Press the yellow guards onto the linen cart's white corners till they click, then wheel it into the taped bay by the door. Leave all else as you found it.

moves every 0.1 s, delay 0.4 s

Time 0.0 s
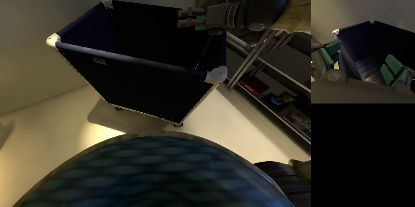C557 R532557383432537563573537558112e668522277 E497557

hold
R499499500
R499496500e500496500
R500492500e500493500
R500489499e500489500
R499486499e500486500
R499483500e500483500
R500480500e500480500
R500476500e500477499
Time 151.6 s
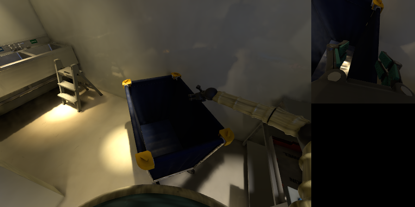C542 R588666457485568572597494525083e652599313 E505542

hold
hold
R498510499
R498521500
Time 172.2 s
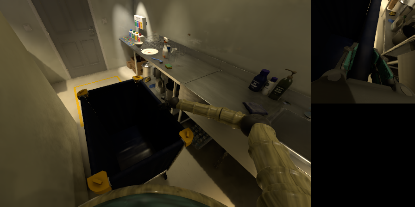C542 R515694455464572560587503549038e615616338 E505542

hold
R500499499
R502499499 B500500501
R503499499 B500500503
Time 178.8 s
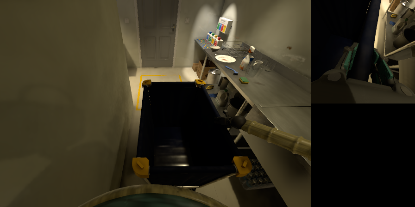C542 R630695414496572570600503502038e674604274 E505542

B538500501
B540500501
B543500501
B546500502
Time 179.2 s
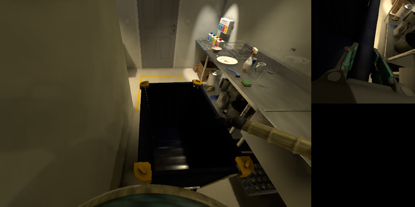C542 R629695414494572569600503505038e675604275 E505542

R507499504501511498490 B548500502
R505499504501510497490 B551500502
R504499504500510496490 B553500502
R503499504500510496490 B555500502
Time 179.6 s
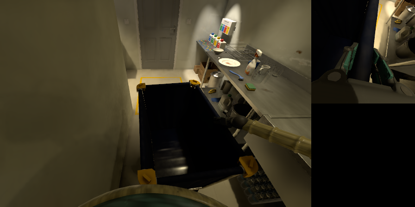C542 R629695414491572569600505508039e675602273 E505542

R502499503500510496490 B557500503
R501499502500510496490 B559500503
R500499502500510496490 B561500503
R500499503500510496490 B562500503
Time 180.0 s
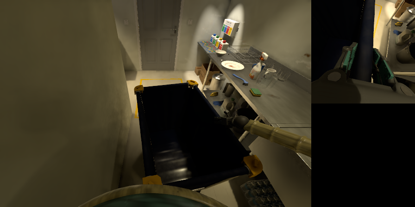C542 R630695414490572569599507507043e675602276 E505542

B565500502
R500498502 B566500502
B567500503
R496498497499512497490 B569500503
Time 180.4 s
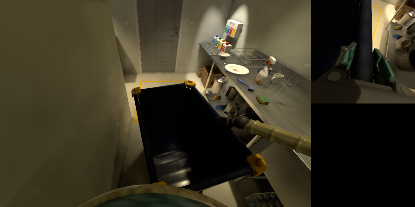C542 R631695414490571569599507508047e674601272 E505542

R491499494498511497490 B570500502
R488499494498511497490 B570500503
R488498495499510496500 B571500503
B572500504
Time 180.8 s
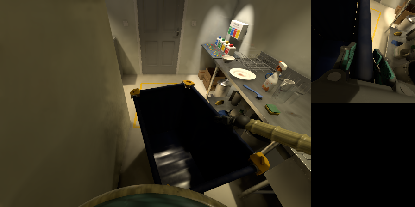C542 R633695415490571570599505509048e674600273 E505542

B573501504
R493498506 B573501504
B574500502
B574500501
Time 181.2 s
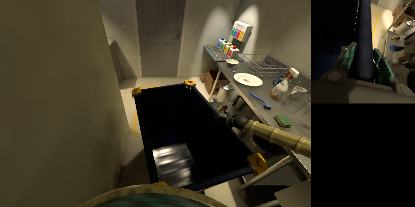C542 R628695415493570571600505505046e670604277 E505542

B573500503
R495498500499501498490 B573500503
B573500503
B573500503
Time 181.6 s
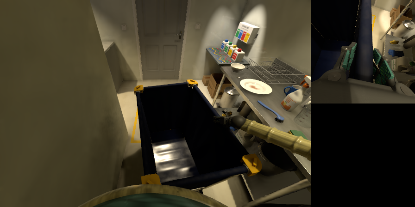C542 R625695415496571571600505500045e666605273 E505542

R498499502499500500490 B572500503
B572500503
B571500503
R502499500500501499490 B570500503
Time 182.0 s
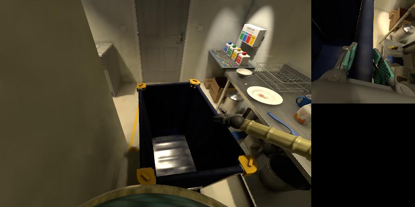C542 R626695415498571570600503499042e669605277 E505542

R503499499500501500490 B569500503
R503499500500501500490 B568500502
B567500502
R504499500500501499500 B565500502
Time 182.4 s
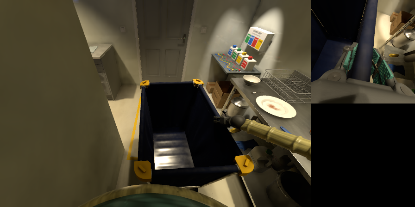C542 R630695414498572570600503499040e673604273 E505542

R504499499500500499490 B563500502
B561500502
B560500502
B558500502
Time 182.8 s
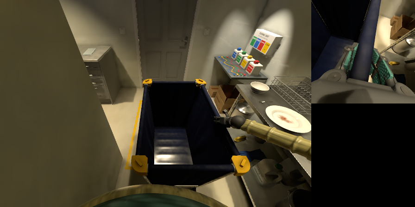C542 R630695415498572570600504499038e673605273 E505542

B556500503
B554501503
B552501502
B550500501
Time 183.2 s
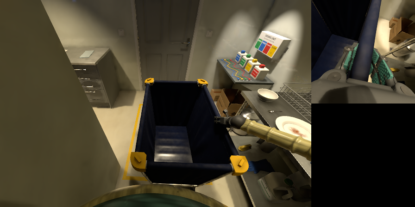C542 R631695415500572570600504496038e674605273 E505542

B547500501
B545500502
B542500502
B539500502
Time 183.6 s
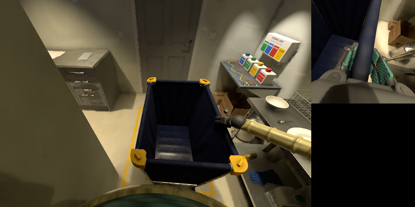C542 R632695414502572569600504494038e673605272 E505542

B537500502
B534500502
B532500502
B528500501
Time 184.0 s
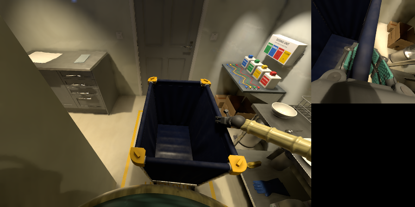C542 R632695414503572569600503492038e673605272 E505542

B525500501
B523500501
B520500501
B516500501
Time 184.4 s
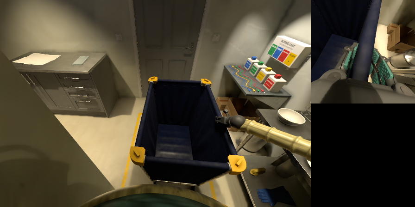C542 R631695415504572569600503491038e672606273 E505542

B513500500
B510500500
B507500500
B504500500
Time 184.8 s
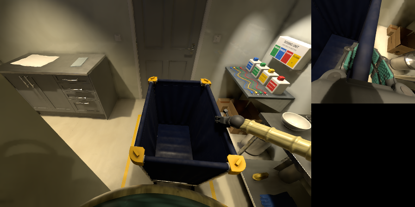C542 R630695415504572570600503491038e670606273 E505542

hold
hold
hold
R499499499500500500540
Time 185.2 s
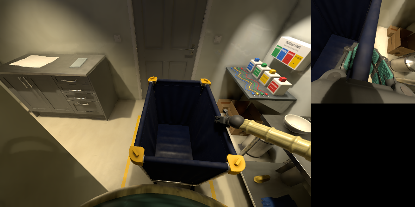C542 R629695415504571570600503491038e670606273 E505542

R499499499500500500540
R498499499500497500540
R499501499500497500527
hold
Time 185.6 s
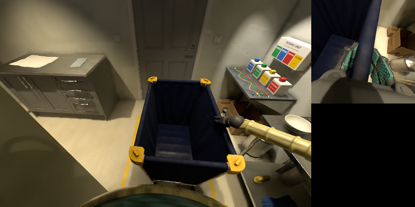C542 R630695415504572570600503491038e670606273 E505542

hold
R503498500
R500484500
R497471499
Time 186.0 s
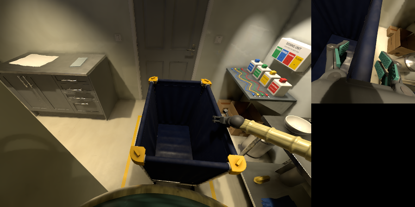C542 R632694415504571570600503491086e674606273 E505542

R496462499
R496459497500500499500
R496458490501501498500e507487486
R494461481502502496500
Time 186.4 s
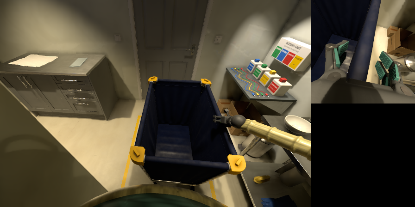C542 R632692415503571570600504492085e673604272 E505542

R491466471503503493500
R486468465503503492500
R484471463503503491500
R483471462504503491500
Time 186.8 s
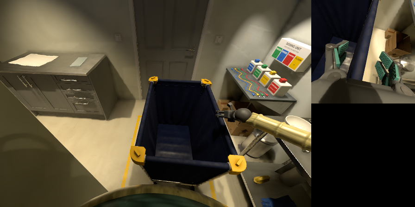C542 R632672411506571571600501490085e678596265 E505542

R484472461504504491500
R486474463503504492500
R489479470503503493500
R491484479502502494500
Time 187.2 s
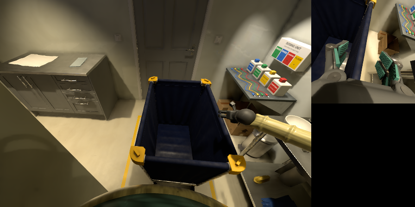C542 R626660398516566573599491486085e680592258 E505542

R494492490
hold
R500501500
hold
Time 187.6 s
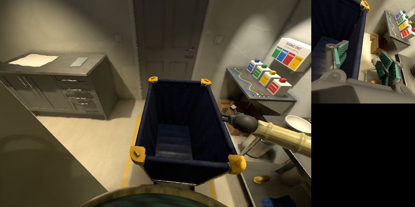C542 R620649383528560575596480481085e682589251 E505542

hold
hold
hold
hold
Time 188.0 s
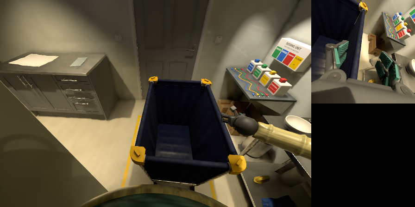C542 R619647380530559575595477480085e682589250 E505542

hold
hold
hold
hold
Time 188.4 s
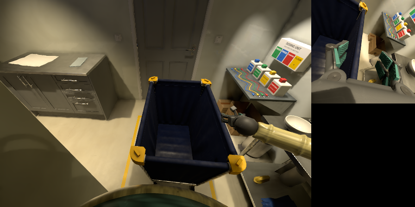C542 R619647380530559575595477480085e682588250 E505542

hold
hold
hold
hold
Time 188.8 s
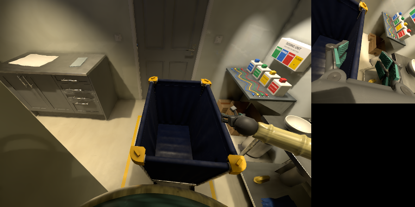C542 R619647380530559575595477480085e682589250 E505542

hold
hold
hold
hold
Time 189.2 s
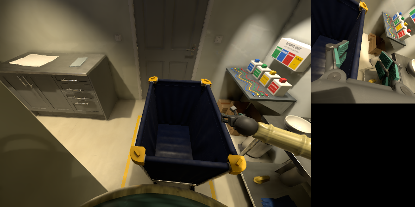C542 R619647380530559575595477480085e682589250 E505542

done
